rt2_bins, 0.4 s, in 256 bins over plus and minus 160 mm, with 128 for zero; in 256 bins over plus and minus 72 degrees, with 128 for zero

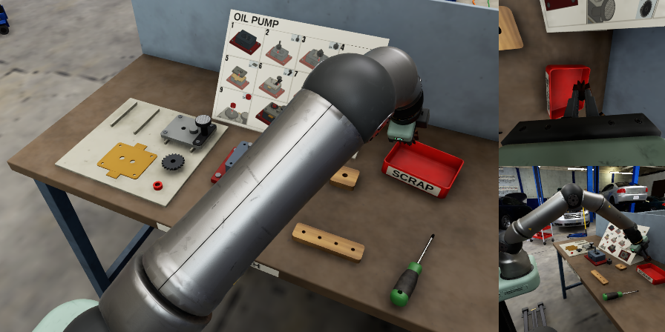R 768 -230 124, 55 -18 -82, 84 6 55, 11. Camera -47 -217 741, 64 31 -70, 43 -90 -1

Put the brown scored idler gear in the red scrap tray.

0 135 115 114 127 125 128 255
